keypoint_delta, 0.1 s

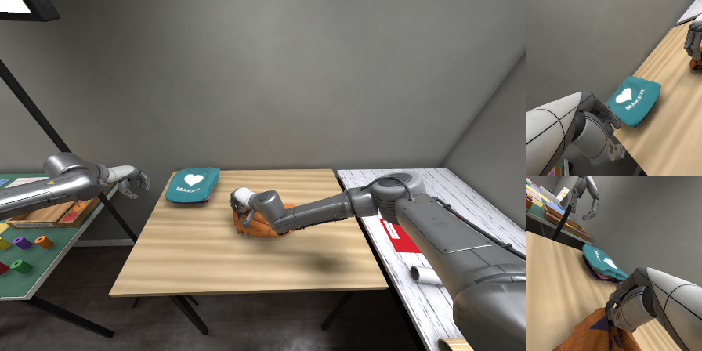R -104 609 509, -22 94 25, -63 -34 70, 0, tips 18 48 132, 25 62 136, 6 59 135, -12 56 132. L -466 513 508, -1 100 9, -35 8 -93, 28, tips 15 -29 135, 25 -73 136, 7 -73 136, -12 -73 131. Base. Camera 676, 0 65 76, 100 0 0

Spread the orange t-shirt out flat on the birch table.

R497499502505502494499499501t498490502i499501500m500504500r500508500 L500500500498501496501500504t500500500i500500500m500500500r500501500 B500500500
